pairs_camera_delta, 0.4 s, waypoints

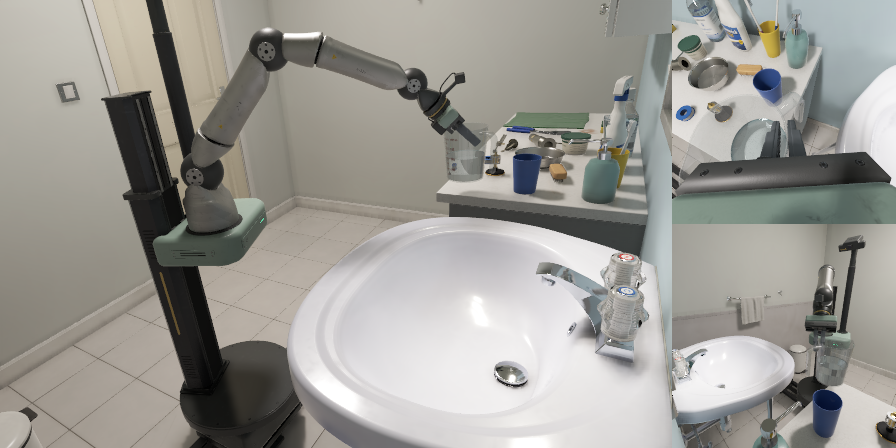R 364 -222 1125, 78 58 25, -6 45 -89, 10. Base. Camera 1319, -10 -91 -40

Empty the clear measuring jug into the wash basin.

position x=-36 y=+39 z=-90 rotation rx=-0.6 ry=+6.3 rz=+2.2 grip=-10 | base forward=+0 left=+0 turn_left=+0.0
